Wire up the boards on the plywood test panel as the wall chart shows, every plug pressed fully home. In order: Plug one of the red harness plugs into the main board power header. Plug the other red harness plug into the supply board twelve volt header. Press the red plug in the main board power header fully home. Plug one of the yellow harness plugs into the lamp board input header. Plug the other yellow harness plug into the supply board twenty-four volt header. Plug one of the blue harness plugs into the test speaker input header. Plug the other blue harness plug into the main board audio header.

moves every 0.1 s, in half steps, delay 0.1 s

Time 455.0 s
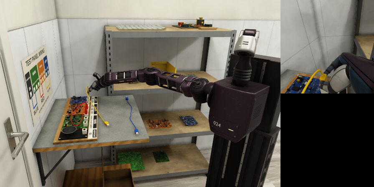C522 R420625574427567492488499599007t512523604i513548605m506537556r492535549l482534545e521588538

Rt501522492i504480490m500500499
Rt504536482i507467479
R501502497t507543473i510461470
R500504496503500501500m500500499r500501499
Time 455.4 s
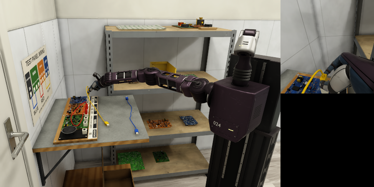C522 R420625574427567492488499599006t512524604i514547605m506537555r492535548l482534544e521588538

R500506496504500500500t506543473i509461469
Rt506541475i510459468l500501499
Rt505539476i510458467m499501499
hold
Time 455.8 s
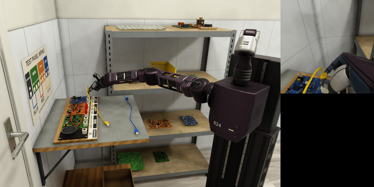C522 R420625574426567493488497599004t513528603i514550605m506537554r492536547l482535543e521588538

hold
R499504498
hold
R498508496503500501500
R500510494504500500500
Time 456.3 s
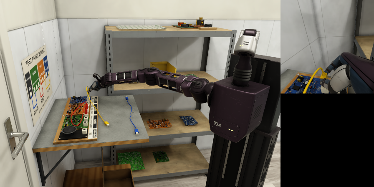C522 R420625574426567493488497599004t512528603i514550605m505538553r492536547l482535543e521588538

R500512494507500501500
R500512494507500501500
R500514494508500499500i510457466
R498516494508498499500
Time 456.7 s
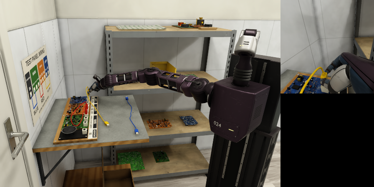C522 R420626573425566496489493599004t513528603i514551605m505538553r492536547l482535543e521588538

R498518494506498500500t504537477i510456465
R497520493506500500500t503535478
R495520493506500500500t503533479i511453463
R494522492506500500500t502532481
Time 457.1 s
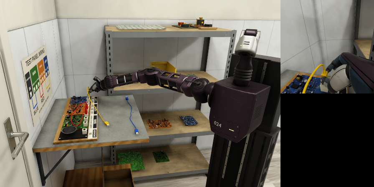C522 R421627573425566499489488599002t515532602i513554605m505538553r492536547l482535543e521588538

hold
Rt503533478i510453467
R494518496501498497500
hold
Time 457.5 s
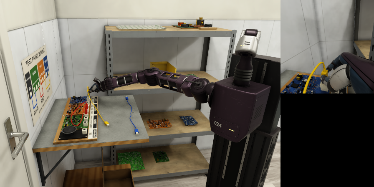C522 R421628572424565501489486598000t517535601i513556606m505538553r492536547l482535543e521589538

hold
R495512498497500497500t501530480i511451466
R496508500492500497500
R494504500490500497500
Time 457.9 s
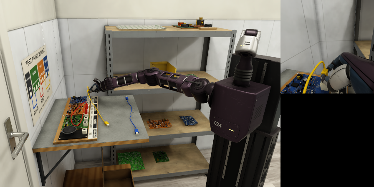C522 R421628572425566500488486598000t517535600i513557606m505538553r492536547l482535543e521589538

R495502498492500497500
R496504495495500498500
R497504493
R497506493502500499500
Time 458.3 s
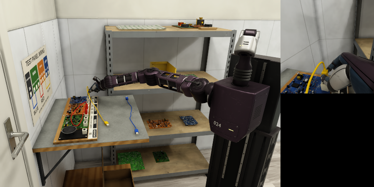C522 R420628573425567497488491599000t517535600i512557606m505538553r492536547l482535543e521589538

R496510491504500500500
R498514490504500500500
R498516490504500500500t501528481i512450465
R497518493506500500500
